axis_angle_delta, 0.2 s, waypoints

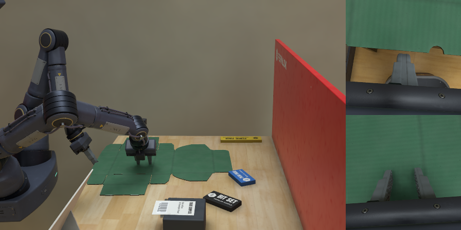R 540 26 18, 4 58 -81, 100 -6 0, 35. L 327 117 -15, 50 -3 -86, -6 -100 0, 0. Base. Camera 665 -1451 649, 0 96 -29, 100 -1 -4

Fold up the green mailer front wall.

right position: 0.0 -0.1 -1.3; rotation: -0.87 0.45 -0.21 0.9; gripper: 3.6
left position: 1.2 -0.1 1.1; rotation: 0.20 0.90 0.39 0.7
base: 0.0 0.0 0.0
